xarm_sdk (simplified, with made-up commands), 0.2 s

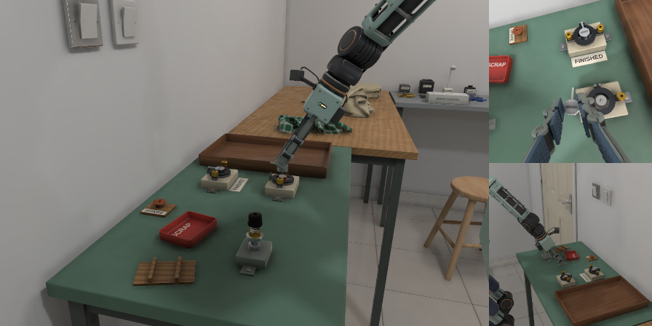R 477 -268 106, 49 13 -86, 24 -97 -1, 24. Camera 208 522 388, 40 -85 -34, -90 -43 1
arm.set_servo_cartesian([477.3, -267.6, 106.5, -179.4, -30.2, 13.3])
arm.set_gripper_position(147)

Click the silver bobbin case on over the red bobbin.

arm.set_servo_cartesian([487.2, -298.3, 96.5, -179.6, -30.9, 21.4])
arm.set_gripper_position(0)
